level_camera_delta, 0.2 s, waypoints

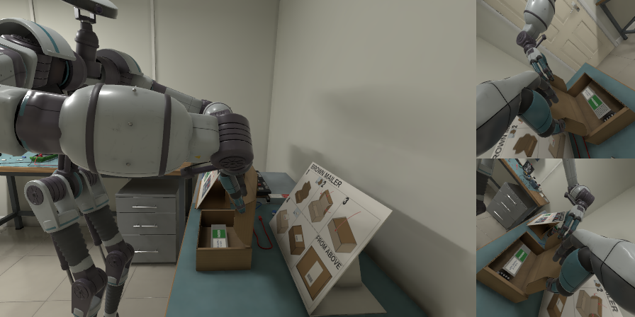R 18 256 603, 29 92 26, -14 -23 96, 47, tips 23 26 153, 30 92 155, 6 93 154. L -2 254 811, 35 91 -21, -3 23 97, 46, tips 24 -26 153, 30 -92 154, 6 -92 155. Base. Camera 468, 1 23 97, 100 -5 0

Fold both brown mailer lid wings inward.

R501487490498497500499t499501500i500500500m500500500 L499487509502503501501t498500500i500499500m500500500 B499500500
